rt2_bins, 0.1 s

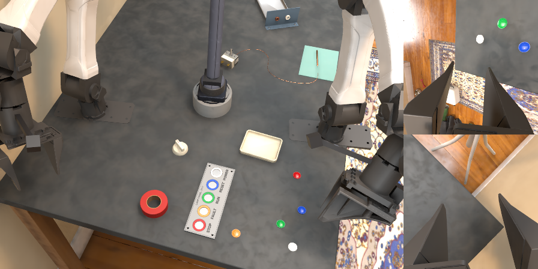R 341 -305 119, 41 8 -91, 71 -65 26, 75. L 334 250 102, 48 -35 -81, -78 26 -57, 46. Camera 717 66 796, -61 -8 -79, -13 99 0

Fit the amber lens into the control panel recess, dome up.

0 128 128 128 128 128 128 0 129 118 125 141 121 105 116
